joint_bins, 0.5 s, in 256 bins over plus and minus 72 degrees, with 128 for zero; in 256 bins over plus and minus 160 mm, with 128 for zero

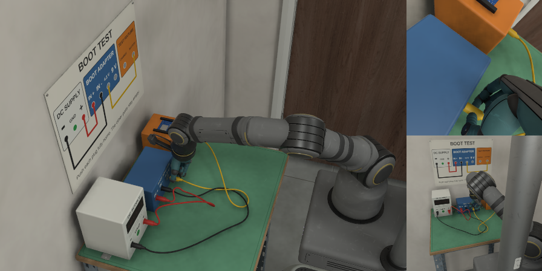R joints -48 48 -54 85 33 61 92, 551 94 31, 18 47 -86, -9 -86 -50, 1, tips 14 30 89, 15 48 91, 5 38 53. Torso joints 482. Base. Camera 159 953 1061, 25 -70 -67, -95 -32 -1

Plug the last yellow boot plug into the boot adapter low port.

132 132 130 120 129 131 130 0 129 128 128 128 128 128 128 128 128 128 128 128 128
